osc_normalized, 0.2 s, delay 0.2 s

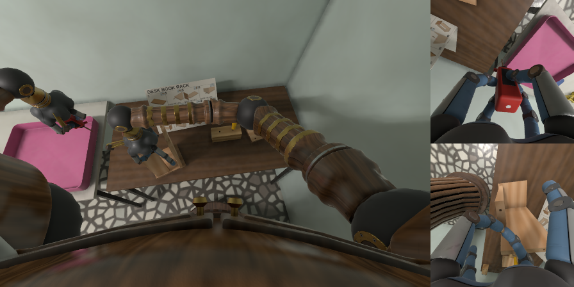R 400 304 317, 0 0 -100, 91 -40 0, 2, tips 0 -10 161, 116 0 177, 0 11 161, -116 0 177. L 504 623 419, 19 17 -97, -98 8 -18, 31, tips 0 25 176, 15 -12 173, -21 -25 176, -34 13 179. Base. Camera 95 7 1078, 42 1 -91, 2 -100 0

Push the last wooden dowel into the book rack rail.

[0.001, 0.001, 0.027, 0.000, 0.000, 0.000, 1.00, 0.000, -0.040, 0.044, 0.000, 0.000, 0.000, 0.001, 0.051, 0.071, 0.000, 0.000, 0.000, 0.002, 0.001, -0.002, 0.000, 0.000, 0.000, 0.84, 0.000, 0.000, 0.000, 0.000, 0.000, 0.000, 0.000, 0.000, 0.000, 0.000, 0.000, 0.000, 0.000, 0.000, 0.000]
